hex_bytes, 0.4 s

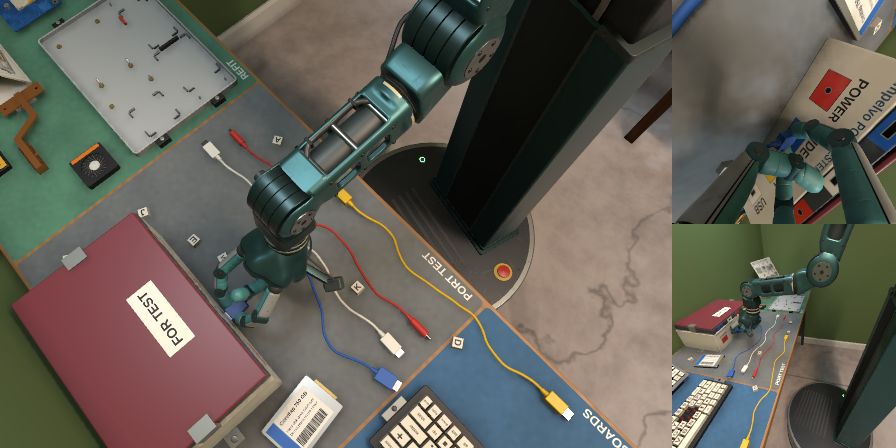R -163 753 151, -54 70 -47, -52 -72 -46, 27, tips 0 30 106, 15 9 151, -16 9 151. Base. Camera 1594, -3 94 35, 100 3 0

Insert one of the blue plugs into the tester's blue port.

80A7DC8076D3804805EA4800800800800800800800800800800800800
